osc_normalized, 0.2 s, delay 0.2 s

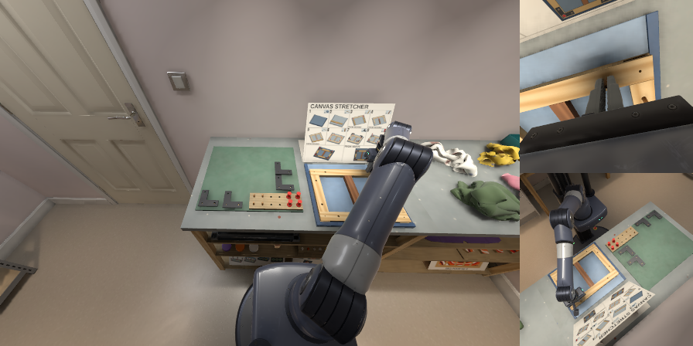R 595 -369 50, 0 0 -100, 1 -100 0, 7. Base. Camera 19 154 682, 65 2 -76, 2 -100 0

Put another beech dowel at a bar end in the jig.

[0.000, 0.005, -0.003, 0.000, 0.000, 0.000, 0.60, 0.000, 0.000, 0.000]
